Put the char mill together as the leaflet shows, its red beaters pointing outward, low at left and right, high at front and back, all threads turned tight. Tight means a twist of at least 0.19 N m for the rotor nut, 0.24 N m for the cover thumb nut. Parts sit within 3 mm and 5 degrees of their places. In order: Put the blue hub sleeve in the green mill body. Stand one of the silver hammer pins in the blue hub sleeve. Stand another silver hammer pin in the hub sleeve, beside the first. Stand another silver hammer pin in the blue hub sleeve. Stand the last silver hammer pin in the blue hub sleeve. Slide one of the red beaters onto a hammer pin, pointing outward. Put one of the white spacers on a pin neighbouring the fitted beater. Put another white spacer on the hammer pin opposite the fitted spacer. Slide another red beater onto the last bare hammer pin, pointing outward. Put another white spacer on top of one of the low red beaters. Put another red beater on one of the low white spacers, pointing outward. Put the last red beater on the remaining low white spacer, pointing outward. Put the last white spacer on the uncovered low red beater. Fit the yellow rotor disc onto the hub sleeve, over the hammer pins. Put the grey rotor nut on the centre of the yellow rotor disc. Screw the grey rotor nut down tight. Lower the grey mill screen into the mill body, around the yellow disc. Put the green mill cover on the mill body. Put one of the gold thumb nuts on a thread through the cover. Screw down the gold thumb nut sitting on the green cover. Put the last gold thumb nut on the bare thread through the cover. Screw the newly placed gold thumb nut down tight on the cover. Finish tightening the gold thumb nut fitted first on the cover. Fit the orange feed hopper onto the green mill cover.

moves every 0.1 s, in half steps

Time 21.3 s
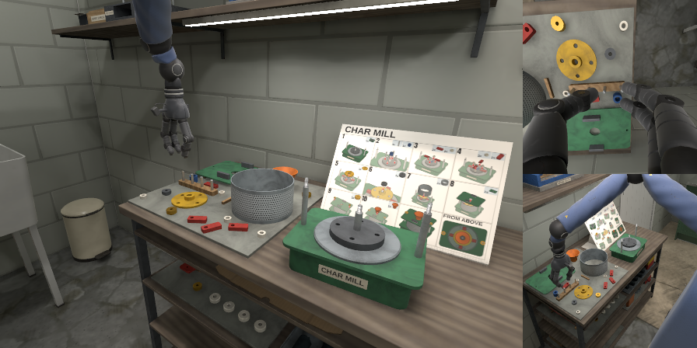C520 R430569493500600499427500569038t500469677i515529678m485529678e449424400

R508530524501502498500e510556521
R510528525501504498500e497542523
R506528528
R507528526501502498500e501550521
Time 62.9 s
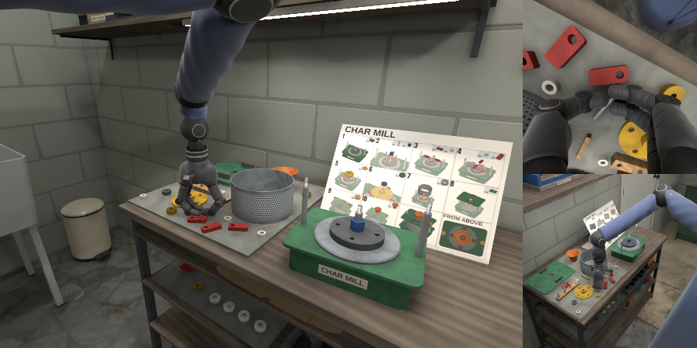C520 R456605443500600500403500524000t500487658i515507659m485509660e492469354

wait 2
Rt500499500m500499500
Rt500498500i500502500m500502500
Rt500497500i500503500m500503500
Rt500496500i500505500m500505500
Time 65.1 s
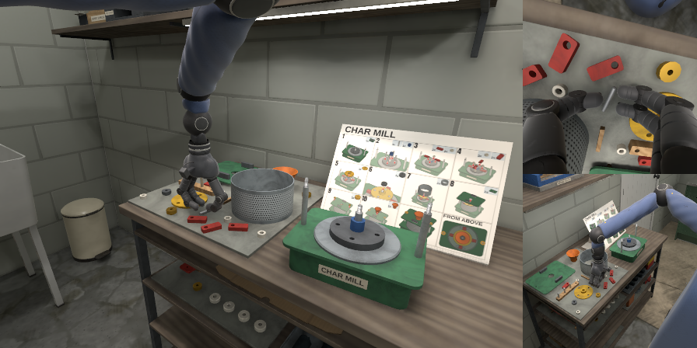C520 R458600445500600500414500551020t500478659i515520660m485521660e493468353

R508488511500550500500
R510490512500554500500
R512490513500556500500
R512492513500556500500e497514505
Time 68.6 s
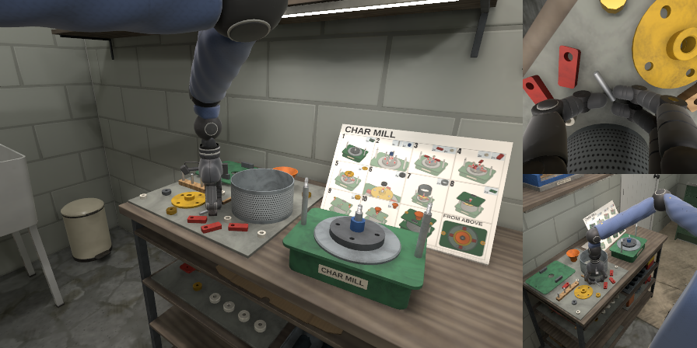C520 R464605450501600500488500599005t500485658i515513660m485512660e492475355

Rt500504500i500495500m500495500
Rt500504500i500495500m500496500
Rt500499500i500499500m500499500
Rt500500499i500499499m500500499
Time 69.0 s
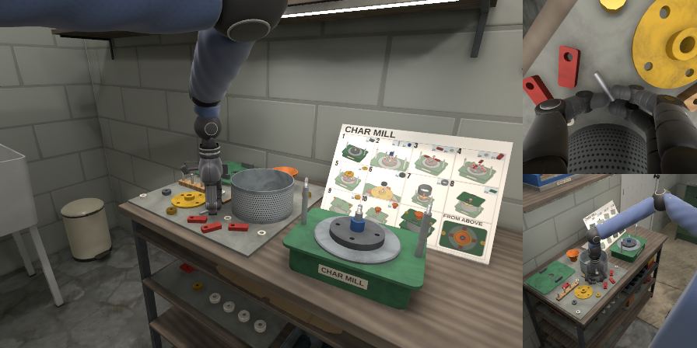C520 R464605450500600500488500599000t500488659i515510660m485508660e492475355

hold
Rt500502500m500499500
Rm500499500
R498498499
R498494499
R497488501
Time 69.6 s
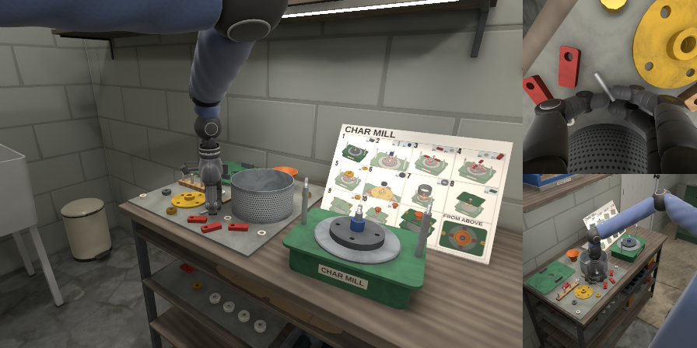C520 R464605450500600500488500599000t500488658i515510660m485507659e492475355

R496482500
R496478500
R498478499
R498482499e500486500
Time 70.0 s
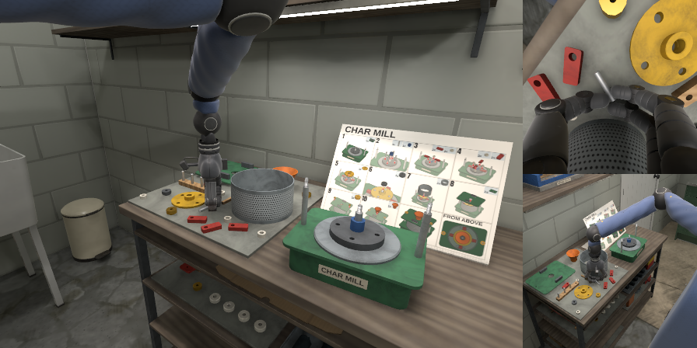C520 R464601450501600500488500599000t500488659i515510660m485507659e493473354

R497486501e498488504
R497490501e498498504
R497494501
hold
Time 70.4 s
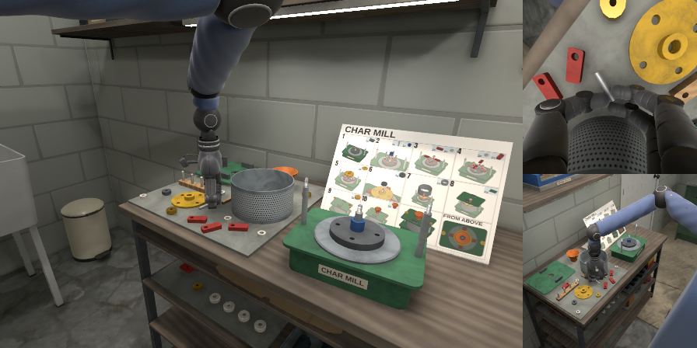C520 R464599450501600500488500599000t500488659i515510660m485507659e492471354

hold
hold
hold
R498498499
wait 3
R498496504
R498492508500498500500
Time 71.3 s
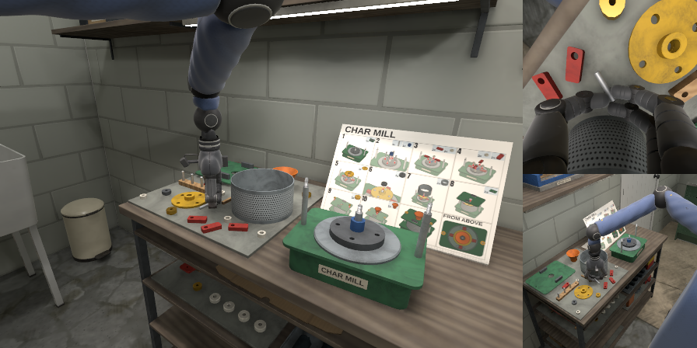C520 R464599450500600500488500599000t500488659i515510660m485507659e492471355

R499488520500496500500
R499486533500494500500
R501484547500492500500
R501482561500490500500
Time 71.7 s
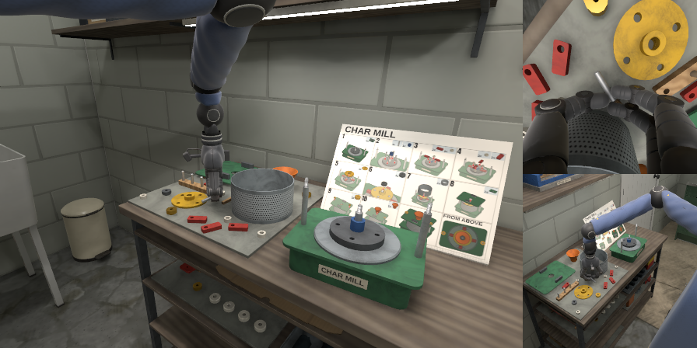C520 R465596459500600500483500598000t500488659i515510660m485507659e490470360

R503478575500488500500
R504476587501486498500e463492575
R506478592501486498500e455488582
R504482591501486498500
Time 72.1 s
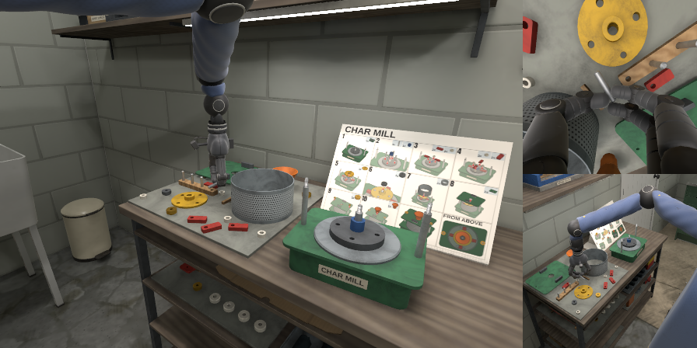C520 R466593478500600500473500596000t500488659i515510660m485507659e482467375

R503486580501486498500
R504484569501488498500
R501490552501492498500
R498494539501494498500
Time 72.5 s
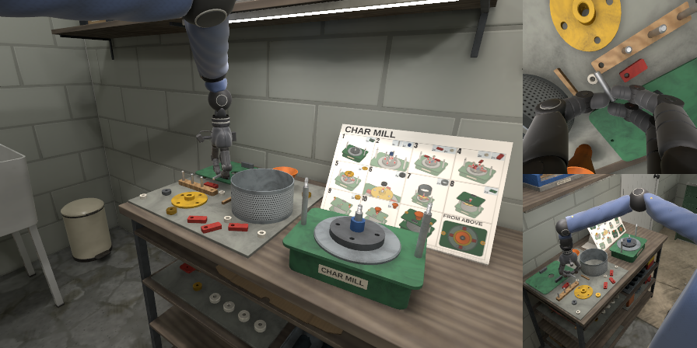C520 R467590491500600500465500594000t500488659i515510660m485507659e473467388

R498496526
R499498515501498498500
hold
hold
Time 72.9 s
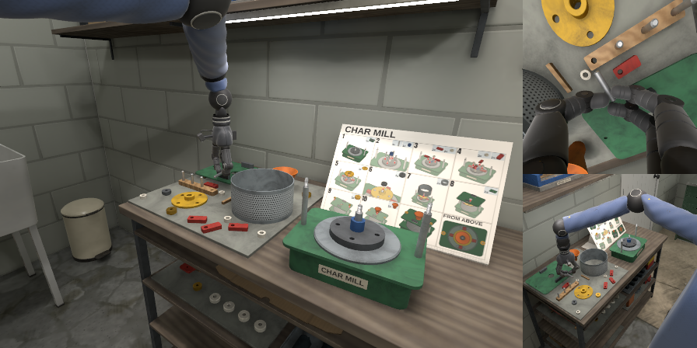C520 R467590494501600500464500593000t500488659i515510660m485507659e471468392

hold
hold
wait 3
R495498502513500491500
R493498501528500480500
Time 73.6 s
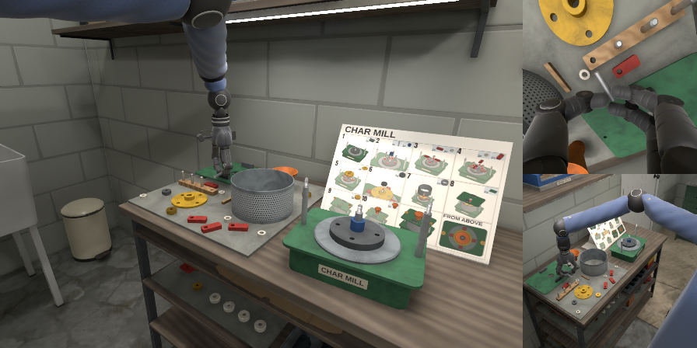C520 R467591495503600504464498593000t500488659i515510660m485507659e473467389

R495496497534500477500e544498439
R495498497533500478500
R495500497531500478500
R494504499531500478500
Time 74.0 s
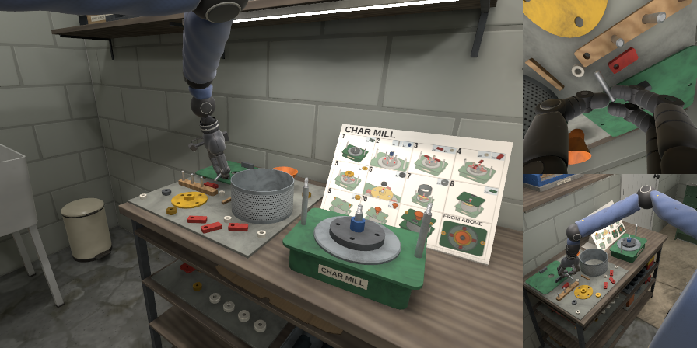C520 R467591495520594527462482591000t500488659i515510660m485507659e481467377

R494504499530500479500e522516464
R495506497527500482500
R497506496524500483500
R497506496521500484500
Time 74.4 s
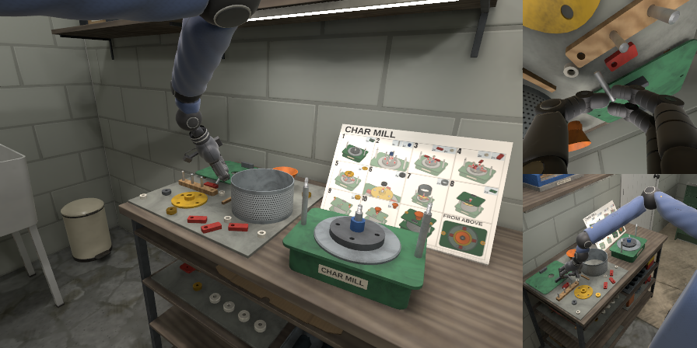C520 R467592495532584545459470586000t500488659i515510660m485507659e485470371

R496508496519500485500e508518484
R496506498517500488500
R496508500514500489500
R496512498511498492500
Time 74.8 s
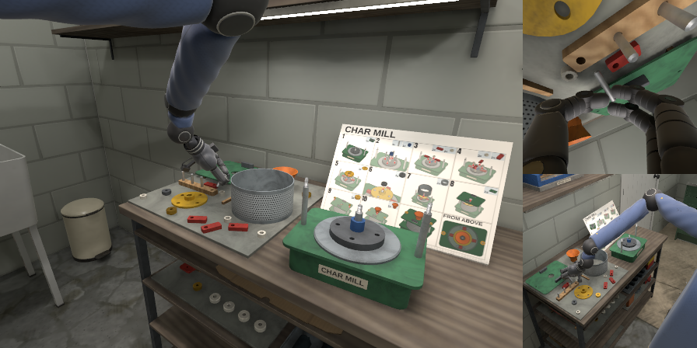C520 R467594495540574554456464582000t500488659i515510660m485507659e486473368

R496508498509498496500
R496508498506500496500
R496506496
R492500494
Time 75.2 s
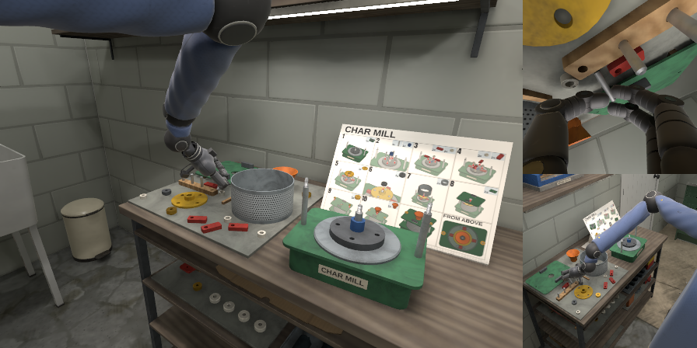C520 R467596495541571558454461580000t500488659i515510660m485507659e487476367

R491494491
R491492491
R491490491
R488488487e501490498
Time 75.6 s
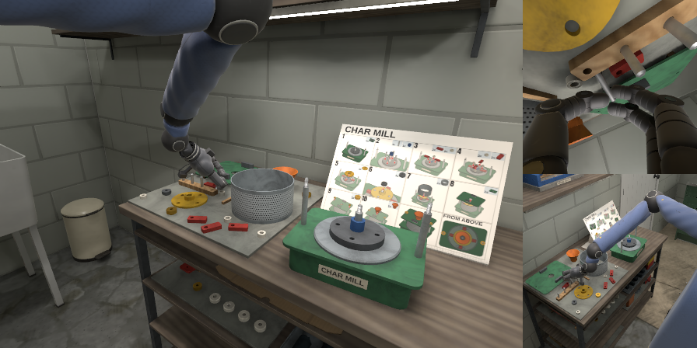C520 R465595493541570558454461580000t500488659i515510660m485507659e488475366

R487488487
R487488487
R487490487
R487494487
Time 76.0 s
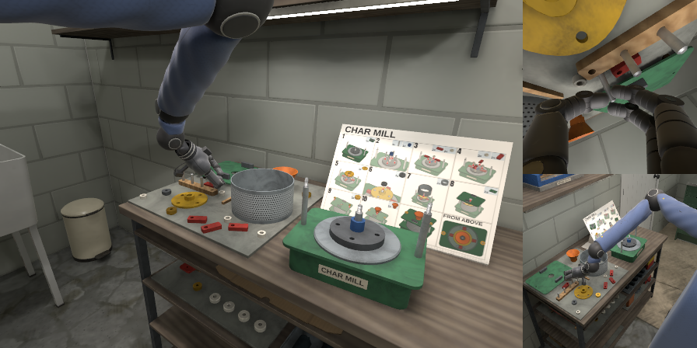C520 R463593489541570558454461580000t500488659i515511660m485507659e488473365

R488496487
R489498490497500501500
R493500496490500506500
R497498501480500513500e494490513
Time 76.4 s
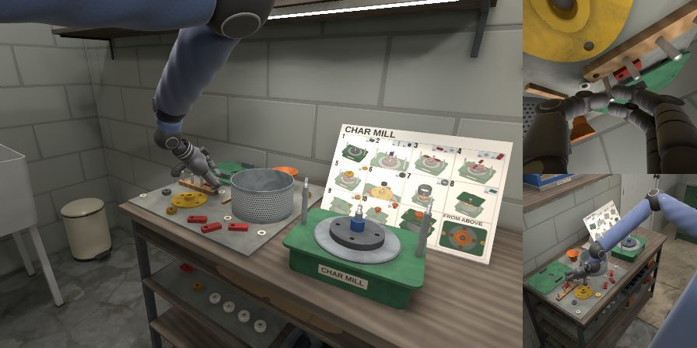C520 R461594487540573556455463581000t500487659i515511660m485507659e488473364

R498496504473500518500
R498496504471500522500e488478525
R499498502469500522500
R501496503469500522500
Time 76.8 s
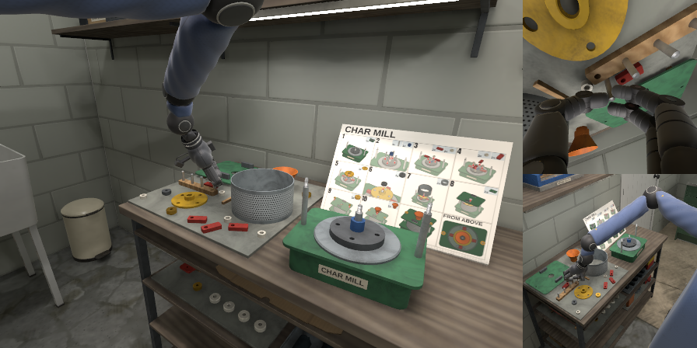C520 R462594487528588539459474588000t500487659i515512660m485507659e486469369

R499498502469500522500
R499498502469500522500
R498498504469500522500
R498498504470500521500
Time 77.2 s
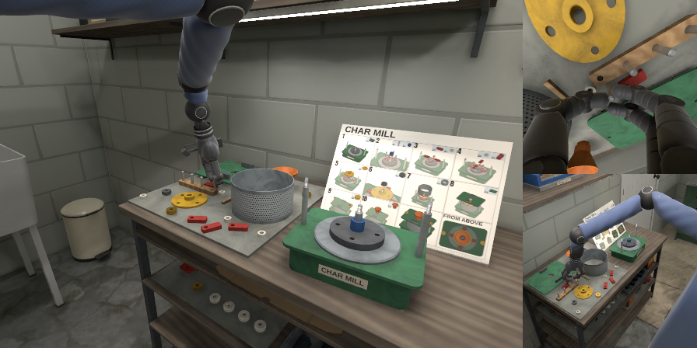C520 R461595487512598518463488592000t500487659i515512661m485507659e481468377

R498498504473500518500
R499498502477500515500e471506546
R498498499484500510500
R497496501491502504500
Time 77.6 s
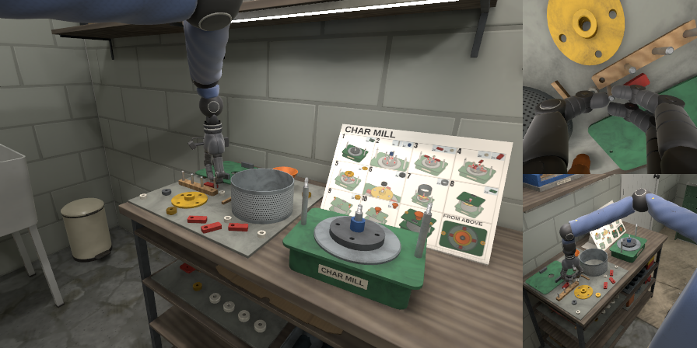C520 R461595487501600501463499593000t500487659i515512661m485507659e476469385

R499496502
R501490503
R501482503
R500476504
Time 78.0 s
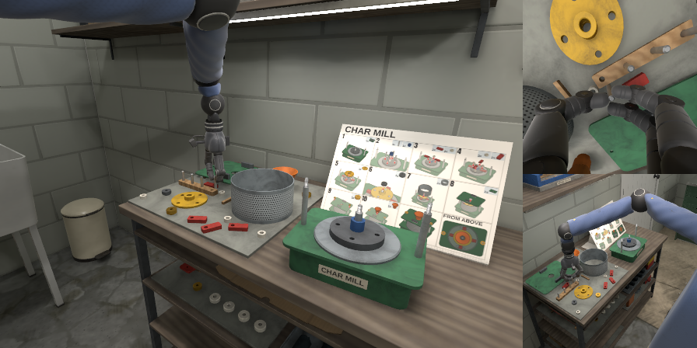C520 R462593488500600500464500593000t500487659i515512660m485507659e475468387

R498474504
R497478501
R498486499
hold
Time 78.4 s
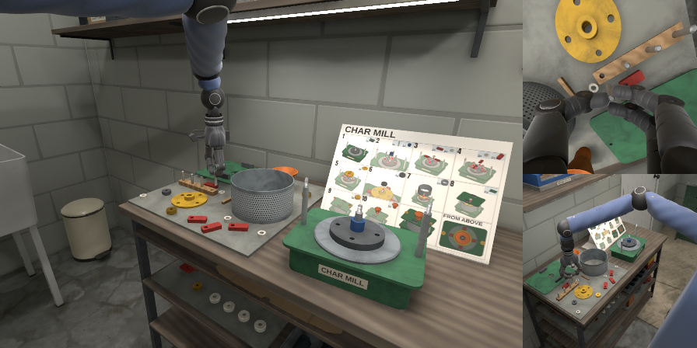C520 R462589488500600500464500593000t500487659i515512660m485507659e475466386

hold
hold
R495498497502498501500
R493498492504498500500
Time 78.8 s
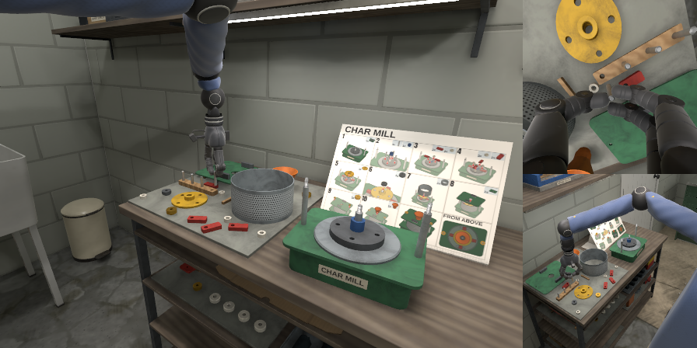C520 R462589488500600501463499593000t500487659i515512660m485507659e475466386

R492498485506500501500e517502475
R489498481509500500500e521500468
R489498481511500501500
R489498481511500501500
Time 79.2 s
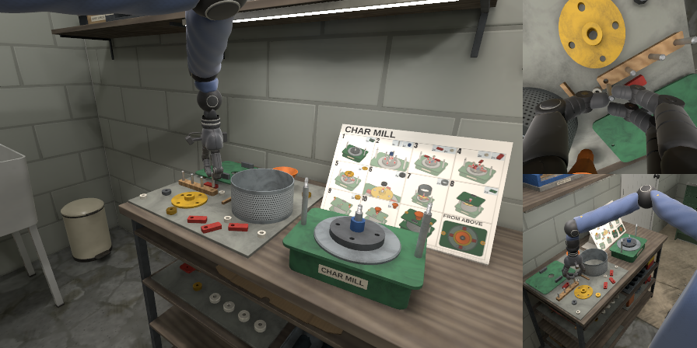C520 R460589484500600508463493593000t500487659i515512660m485507659e480466378

R492498485508500502500
R494498490505500503500
R495498497
hold
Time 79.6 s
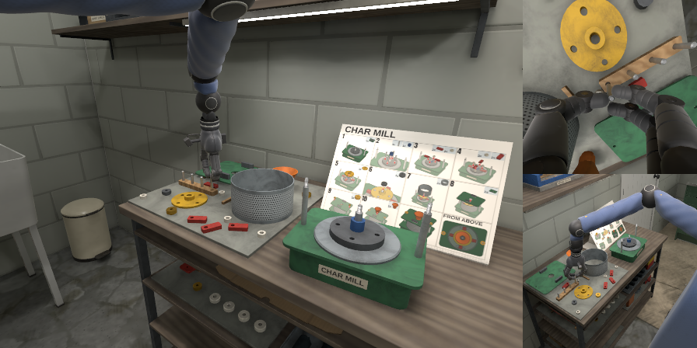C520 R459590482498599511463489592000t500487659i515512660m485507659e483467373

hold
hold
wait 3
R498500499
hold
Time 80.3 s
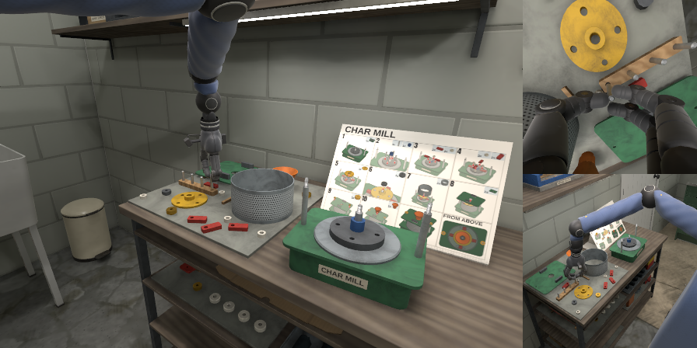C520 R459590482498599511463489592000t500487659i515512660m485507659e483467373

R498502499
R498502499
R498506499
R497508501
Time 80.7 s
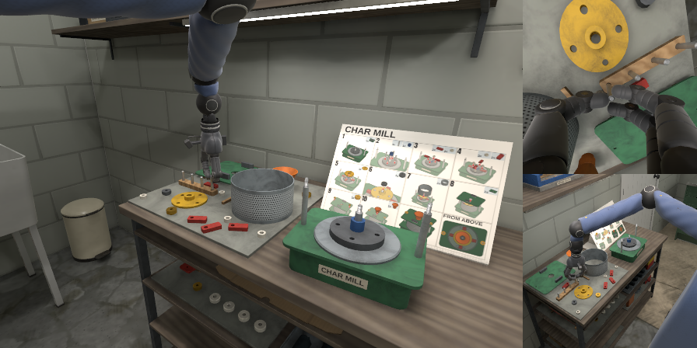C520 R459591482498599511463489592000t500487659i515512660m485507659e483468373

R497510501
R498510499
R498510499
R497508501
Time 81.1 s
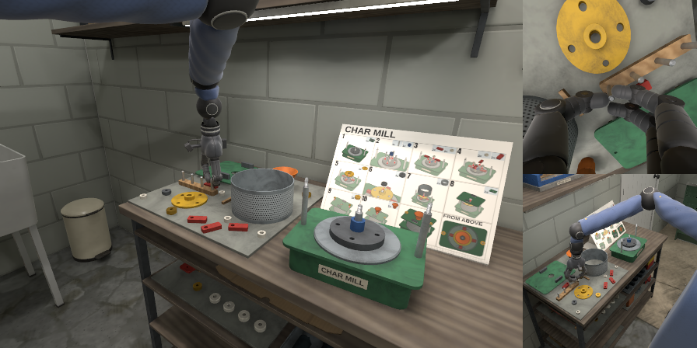C520 R459594482498599511463489592000t500487659i515512660m485507659e483470373

R497504501
R498498499501500498500
R498496499
hold
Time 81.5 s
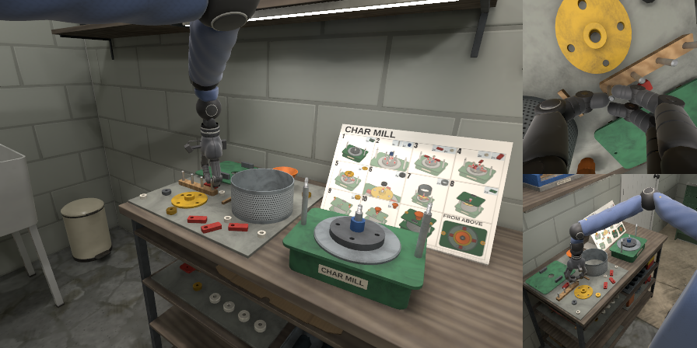C520 R460595482499599511463489592000t500487659i515512660m485507659e483470373

Ri500498500
Rt500501500i500499500
Rt500499500i500501500m500501500
Rt500497500i500502500m500503500
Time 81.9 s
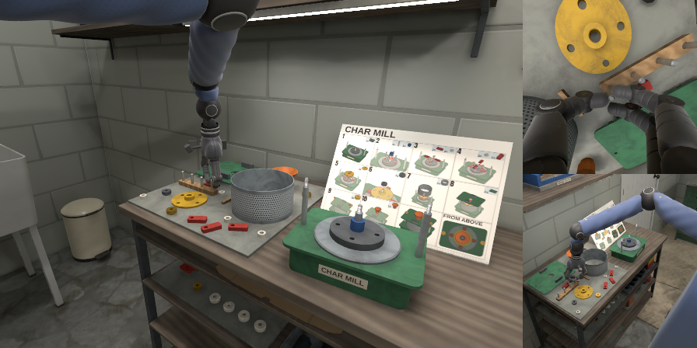C520 R460595482499599511463489592001t500487659i515512661m485508659e483470373

Rt500496500i500504500m500504500
Rt500495500i500505500m500505500
Rt500491499i500510499m500513500
Ri500507499
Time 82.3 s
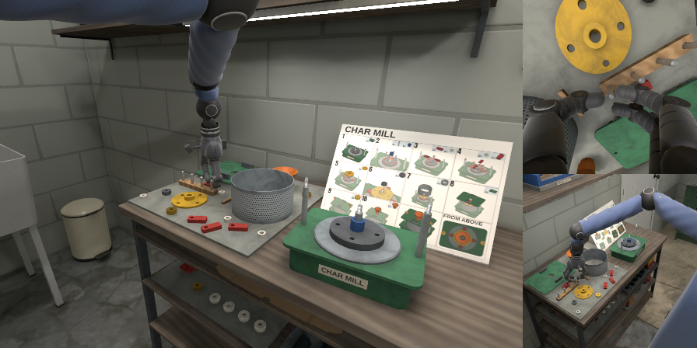C520 R460595482499599511463489592016t500479659i515520660m485517659e483470373

Rt500495500m500509501
hold
hold
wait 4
R497492501
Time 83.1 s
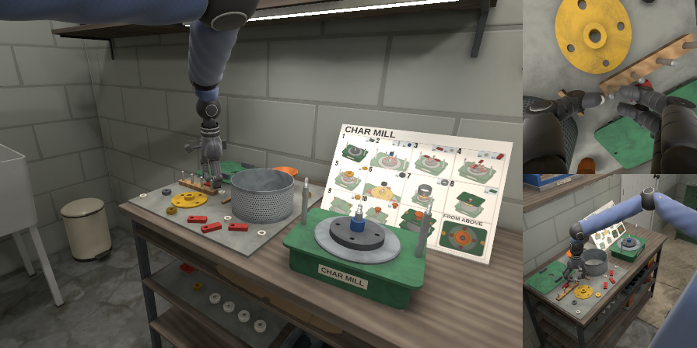C520 R460595482499599511463489592024t500476659i515522660m485522660e483470373

R497486501
R497478501
R496474498
R496478498
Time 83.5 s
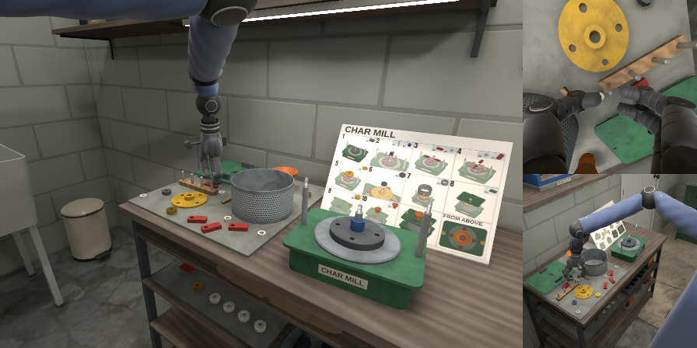C520 R460591482499599512463489592024t500476659i515522660m485522660e484468373

R497486501
R497492501
hold
hold
hold
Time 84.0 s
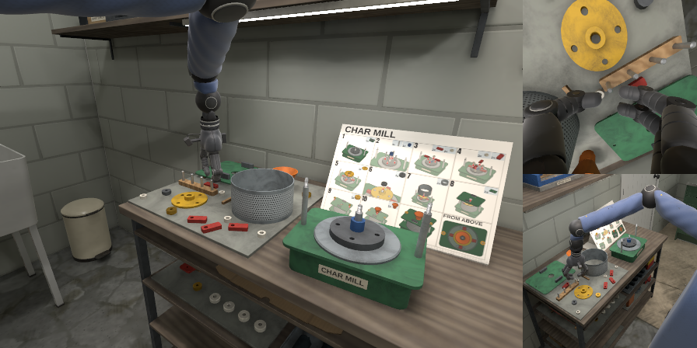C520 R459589482499599511463489592024t500476659i515522660m485522660e484467372

hold
R497496501
hold
R497494501
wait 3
Rt500498503i500503503m500503503
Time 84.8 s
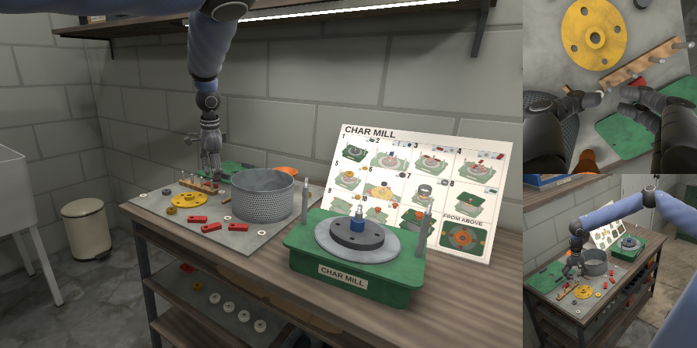C520 R460589482499599511463489592024t500476659i515522660m485523660e484467372

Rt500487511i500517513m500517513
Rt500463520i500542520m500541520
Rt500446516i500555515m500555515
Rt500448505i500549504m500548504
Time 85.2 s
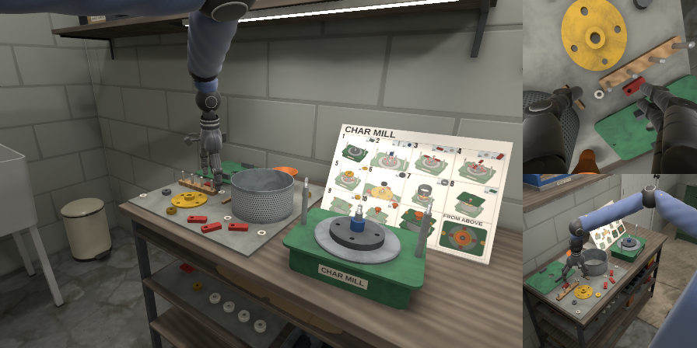C520 R460589482499599511463489592117t500431680i515570681m485571681e484467372

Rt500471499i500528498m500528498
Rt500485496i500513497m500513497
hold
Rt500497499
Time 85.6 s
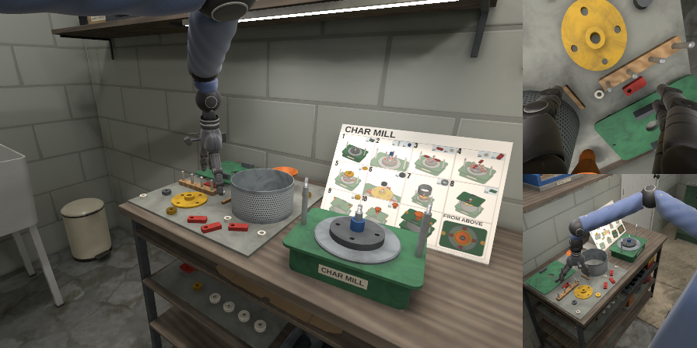C520 R460589482499599511463489592152t500409676i515590678m485590678e484467372

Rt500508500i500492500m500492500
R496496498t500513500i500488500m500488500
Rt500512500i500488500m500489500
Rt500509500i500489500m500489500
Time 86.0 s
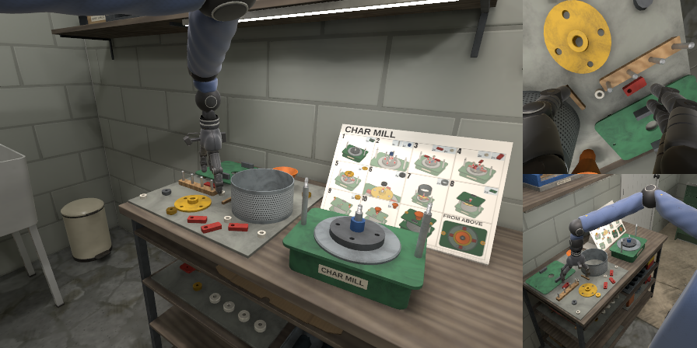C520 R459588482499599511463489592133t500421677i515577678m485578678e484467372

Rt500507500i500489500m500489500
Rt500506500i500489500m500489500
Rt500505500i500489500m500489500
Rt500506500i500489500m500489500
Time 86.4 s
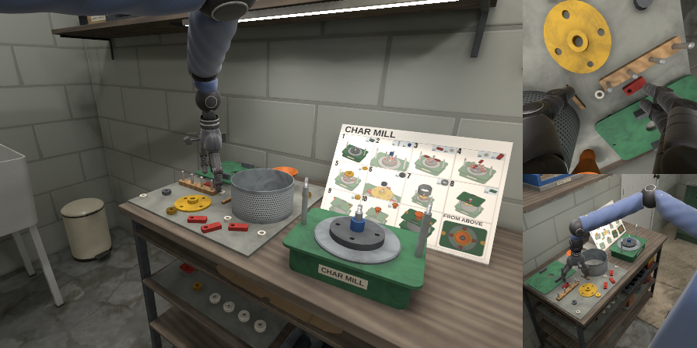C520 R459589482499599511463489592112t500429677i515564678m485564678e484467372

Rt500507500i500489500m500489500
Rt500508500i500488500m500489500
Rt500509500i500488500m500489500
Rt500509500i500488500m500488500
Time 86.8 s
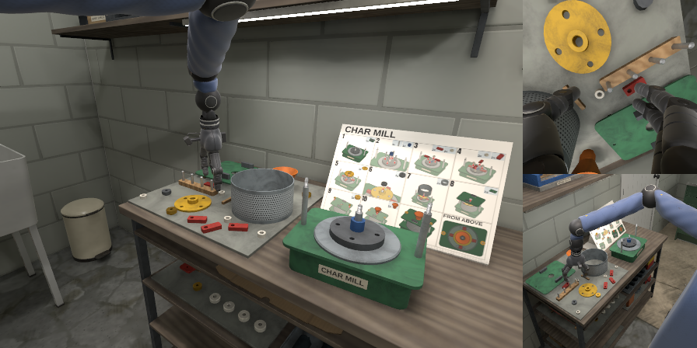C520 R459589482499599511463489592088t500439677i515549678m485550678e484467372

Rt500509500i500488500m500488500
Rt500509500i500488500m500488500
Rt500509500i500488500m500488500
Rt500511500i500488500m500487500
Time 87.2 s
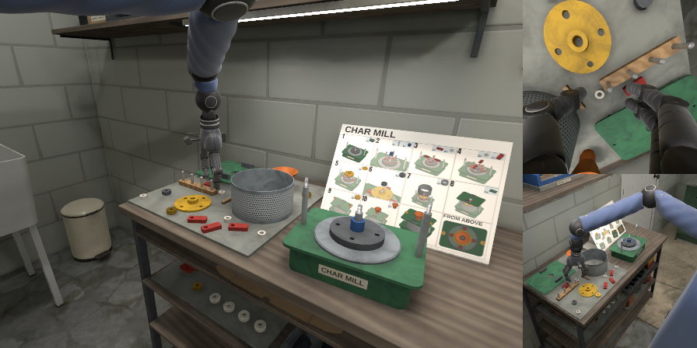C520 R459589482499599511463489592063t500450677i515535678m485536679e484467372

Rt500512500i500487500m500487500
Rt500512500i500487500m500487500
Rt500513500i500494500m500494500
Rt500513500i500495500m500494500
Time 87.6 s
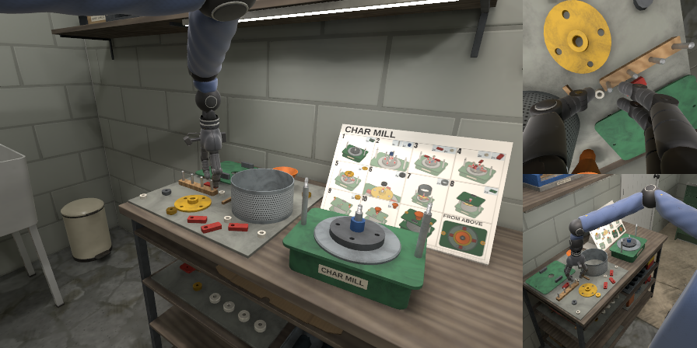C520 R459589482499599511463489592035t500465677i515523678m485524679e484467372

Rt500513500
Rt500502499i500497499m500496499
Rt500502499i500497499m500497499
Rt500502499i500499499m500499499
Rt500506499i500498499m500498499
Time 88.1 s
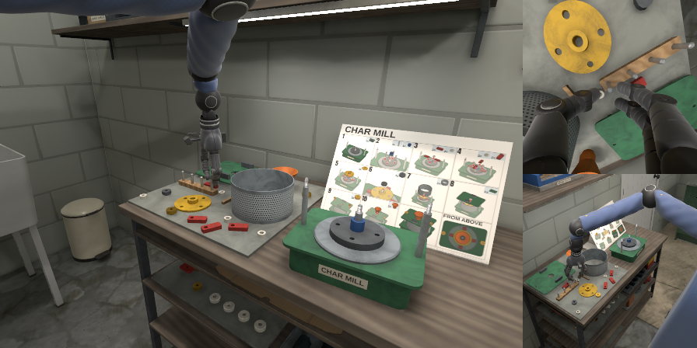C520 R459589482499599511463489592024t500473676i515520678m485519678e484467372

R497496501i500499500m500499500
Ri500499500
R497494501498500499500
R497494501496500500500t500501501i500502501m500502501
